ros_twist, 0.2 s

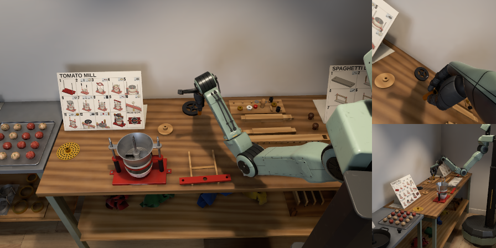R 611 404 1011, 0 0 -100, 100 2 0, 7, tips 20 42 149, 31 67 150, 8 68 149, -14 51 68. Base. Camera -423 375 1948, 70 7 -72, 8 -100 -2

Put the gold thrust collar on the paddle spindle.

twist: {linear: {x: -0.150, y: 0.166, z: 0.076}, angular: {x: -0.01, y: -0.02, z: 0.14}}
gripper: {position: 0.000}
thumb: {thumb_x: 0.000, thumb_y: 0.000, thumb_z: 0.000}
index: {index_x: 0.000, index_y: 0.000, index_z: 0.000}
middle: {middle_x: 0.000, middle_y: 0.000, middle_z: 0.000}
ring: {ring_x: 0.000, ring_y: 0.000, ring_z: 0.000}
cmd_vel: {linear: {x: 0.000, y: 0.000}, angular: {z: 0.00}}
